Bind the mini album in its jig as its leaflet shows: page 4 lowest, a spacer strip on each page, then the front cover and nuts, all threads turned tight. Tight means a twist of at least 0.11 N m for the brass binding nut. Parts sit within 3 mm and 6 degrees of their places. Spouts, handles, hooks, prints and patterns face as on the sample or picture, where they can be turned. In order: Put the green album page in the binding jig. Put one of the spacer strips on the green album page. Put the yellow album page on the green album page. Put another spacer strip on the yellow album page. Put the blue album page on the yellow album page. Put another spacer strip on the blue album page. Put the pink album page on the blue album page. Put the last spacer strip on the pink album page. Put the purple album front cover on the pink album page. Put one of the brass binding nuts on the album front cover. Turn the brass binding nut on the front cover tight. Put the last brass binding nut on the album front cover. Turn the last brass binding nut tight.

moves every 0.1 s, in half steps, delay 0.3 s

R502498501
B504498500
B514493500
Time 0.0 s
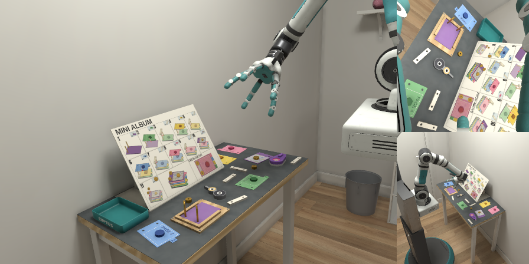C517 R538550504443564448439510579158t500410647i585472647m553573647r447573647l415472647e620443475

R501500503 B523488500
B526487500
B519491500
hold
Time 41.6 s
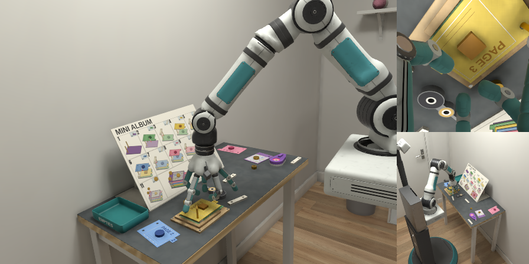C517 R497623482489599502434491575040t500471633i606466636m516522633r484523633l396466636e579487475

R544498603516472497500
R543500606506470477500i502499499
R543504606499470461500
R539514594493474461500
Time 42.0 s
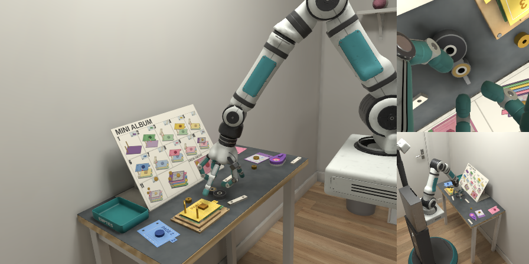C517 R506622504471595508422471556042t500471633i611464630m517523633r483523633l388464630e587483482

R531526575492482469500
R519534547494490481500
R512532521497496490500
R504518506
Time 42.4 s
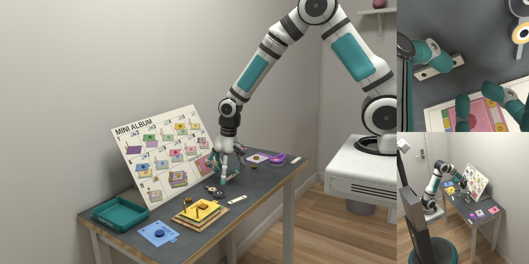C517 R515625525493600502408493539042t500471633i613463629m517523633r483523633l388464629e581489493

R502504501
hold
hold
R504510501501500498500t500501499m499499499r501499499
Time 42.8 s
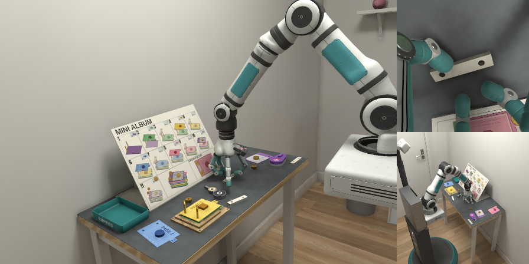C517 R517630529500600500407500536042t500471633i613463629m517523633r483523633l388464629e578492496

R504520501t500504498i498501502m498498498r502498498l501500501
R502524501t500502500i500501500m499499500r501499500l499500500
R502520501t500501500i499500500r501500500
R503512499t500502499i498501502m499498499r501498499l503501503
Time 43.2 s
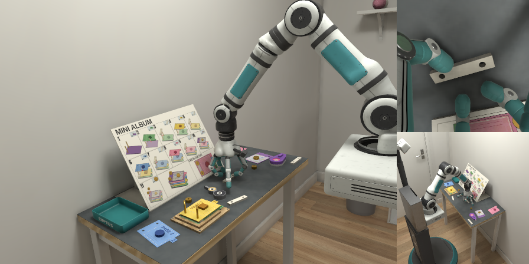C517 R517633529501600500407501536040t500472632i613463629m517523632r484522632l388464629e576494497

Rt500500501i501499499m500500501r500500501l501500500
R502498501t500502499i500500501m499499499r501499499l500500499
Rt500503499i494502505m498497499r502497499l502500501
Rt500501500i500500499m499499500r501499500l497499497
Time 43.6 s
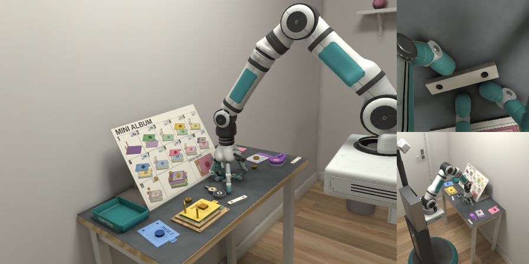C517 R517636529501600500407500536037t500474632i611464630m516521632r485521632l390464631e575495497

Rt500503501m498497501r502497501
Rt500503501m498497501r502497501
Rt500504501
Rt500504500m497496500r503496500
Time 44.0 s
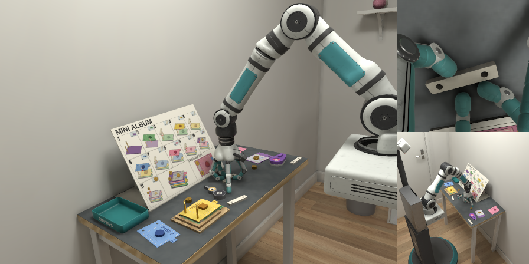C517 R517636529501600500407500536033t500476632i608465633m514520632r486520632l392465633e575495497

Rt500504500m497496500r503496500
Rt500504500m497496500r503496500
Rt500504500m497496500r503496500
Rt500505500m497496500r503496500
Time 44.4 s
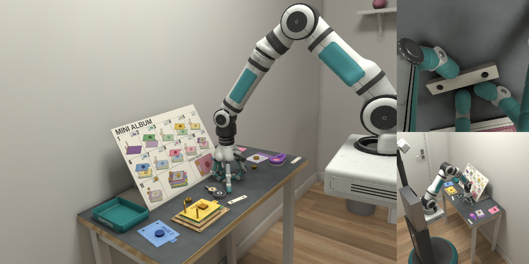C517 R517636529501600500407500536022t500481632i609465633m511516632r489516633l391464633e575495497

Rt500499500m501500500r503496500
Rt500501498m499499498r501499498
Rt500504497i502499498m498497497r501498497l499500499
Rt500506496i498501502m497496497r501497497l503501502
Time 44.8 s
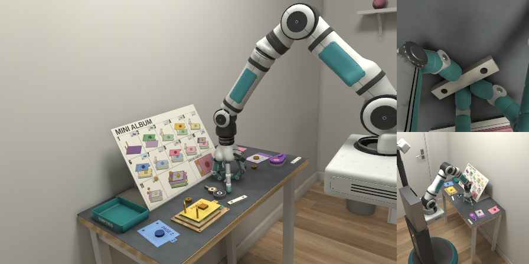C517 R517635529500600500407500536016t500484633i609465633m510513633r491512634l391464632e575495497

Ri495502504l505502504
Ri494502505l506502504
Ri493502505l505502504
Rt500504498m499496498
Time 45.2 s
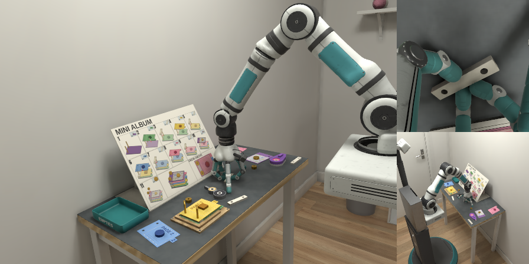C517 R517636529501600500407501536015t500484632i608465634m509513632r492513632l394466635e575495497

R502500501i494502505l504501503
R502488501
R501470498499502502500
R500446489502508507500i495501503r501496497
R495426479506518513500
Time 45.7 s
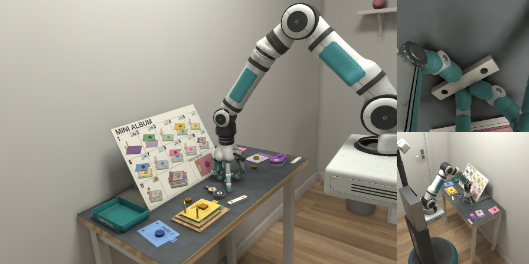C517 R517635530501600500407501536015t500484632i605466636m509513632r492513632l397467638e575495497

R487426459507538522500
R476440441507554528500i496501502
R473464431502560530500i495502503
R472484431498558531500
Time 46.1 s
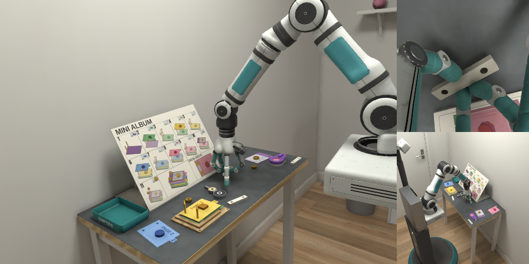C517 R516623526494600504411493546015t500484632i598468641m509513632r492513632l402468641e585486490

R470494428492560529500i496502502r501495497
R467496425485562524500
R467498420479564518500
R465498420474566512500i497501501m500495497
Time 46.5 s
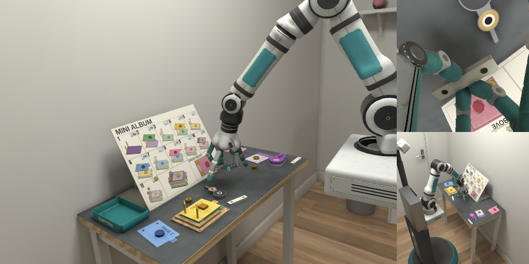C517 R509616512476596511443476578015t500484632i594469643m509513632r492513632l402468641e590481481

R463498419472568507500
R462498416472568496500
R462498416474570484500
R458498415479572476500
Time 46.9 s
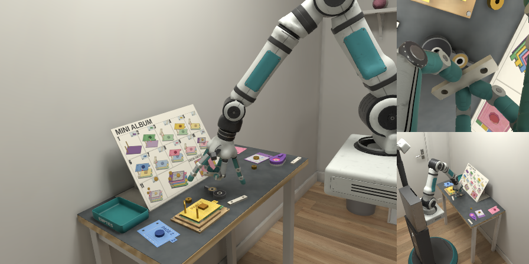C517 R501616494470595510489486598015t500484632i590471645m509513632r492513632l402468641e587482475

R459498413483570471500
R460498416491556471500
R464498422495540477500
R473500439498524487500
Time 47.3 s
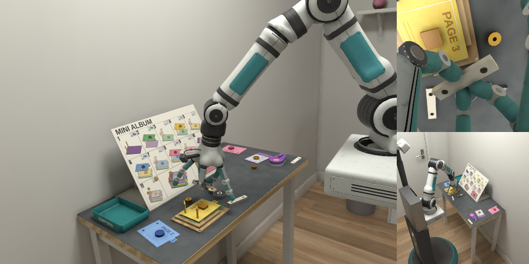C517 R492616476487599506540500592015t500484632i589471645m509513632r492513632l402468641e576489469

R482502460500510494500
R494502481
hold
hold
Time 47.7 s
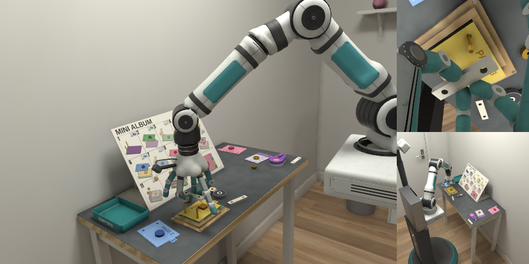C517 R485617460503600505562494578015t500484632i589471645m509513632r492513632l402468641e567496464

hold
R501502503497502501500
R499506502499502504500r500495497
R501506503
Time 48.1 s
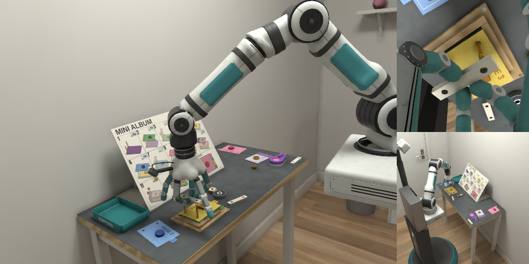C517 R485617459504600505562494578015t500484632i589471645m509513632r492513632l402468641e567496463

hold
R504500501
hold
hold
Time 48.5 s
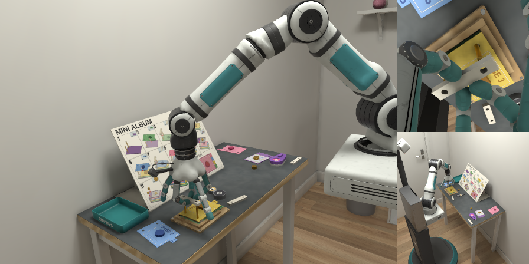C517 R484618459502600504563495577015t500484632i589471645m509513632r492513632l402468641e566497464

R503498499
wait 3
R502500501
R502504501
R502508501
Rm500495498r499495498
hold
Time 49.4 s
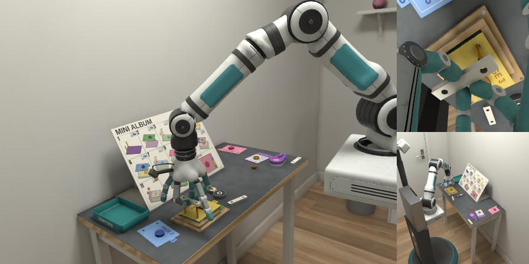C517 R484619459502600504563495578015t500484632i589471645m509513632r492513632l402468641e566497464

R504498499
hold
hold
R502504501
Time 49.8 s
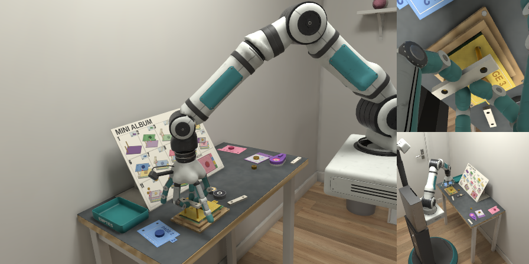C517 R484620459502600504563495578015t500484633i589471645m509512633r491512633l402468641e566497463

R502512501
R502520501
R502524501
R504528501
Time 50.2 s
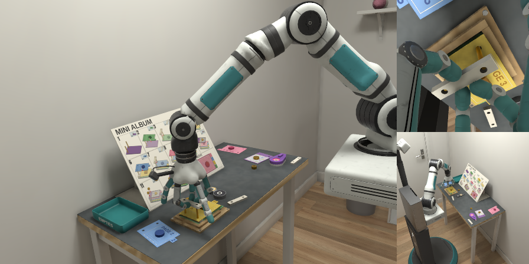C517 R485621459502600504563495578015t500484633i589471645m509512633r491512633l402468641e565498463

R504526501
R502520501
R502514501
R502508501
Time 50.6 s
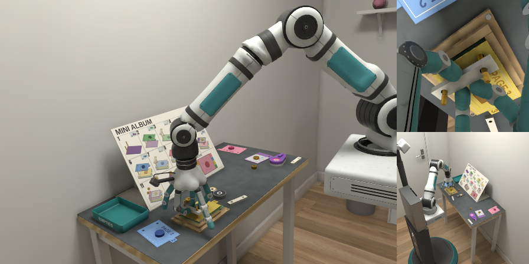C517 R485627459502600504563495578015t500484632i589471645m509512633r491512633l402468641e562500463

hold
hold
R502498501t500502499m500498499r500497499l499500499
R504496501500502500500t500501500m500499500r500499500l499500500
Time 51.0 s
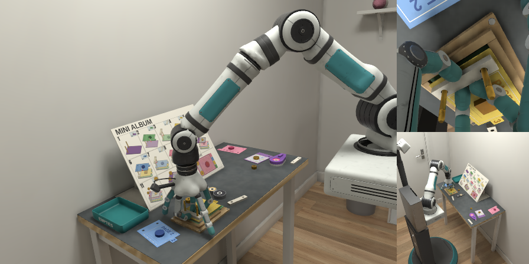C517 R485630459502600504563495578015t500484632i589471645m509512633r491512633l402468641e561502463

Rt500499500m500501500r500501500l499500500
R502494501m501501500r499501500
R503488499t500499500m501501500
R503478499t500499500m501501500r498501500
R503460499500498500500t500495500i502499499m503504500r496504500l498499499
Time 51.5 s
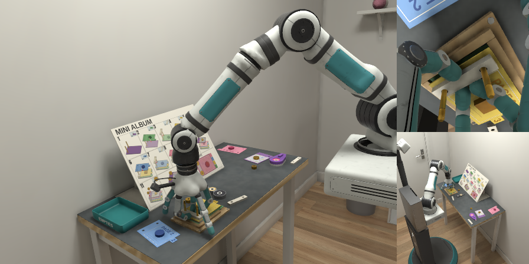C517 R485630459502600504564495577016t500483633i589471645m509513633r491513633l402468641e562501463

R500444500499494502500t500491500i511496494m505507500r495507500l491497493
R493428495499482504500t500489500i516495491m507509500r494509500l492497494
R488424492497472503500t500493500i515495490l489496491
R476440485497472503500i512496491m503504500l492497493
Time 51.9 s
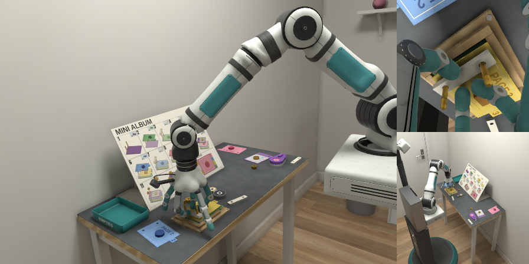C517 R485624459502600504563495578023t500480633i590471644m511516633r488515633l402468641e565498463

R465466479499474504500i509497493l493498494
R450486467499468504500i506498495
R437494461499464502500i503499497l497499498
R439500462497466501500
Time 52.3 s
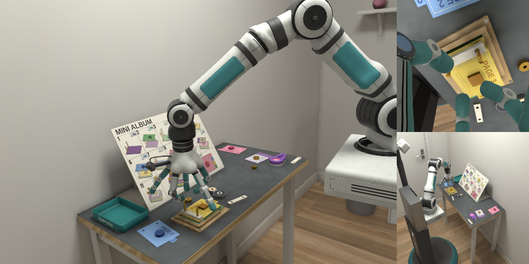C517 R480610456499600503547498588041t500471633i608465633m517523633r483523633l391464632e568495463

R448506467497470501500
R462528476498470499500
R474552482499468497500
R484570490499470497500
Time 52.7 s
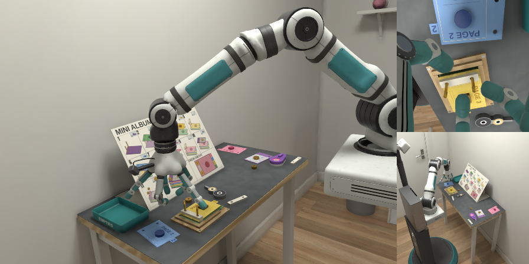C517 R467610448497600501524500597042t500471633i612464630m517523633r483523633l388464630e560504460

R493574495499476497500
R499560497500484500500
R503538499
R502516501
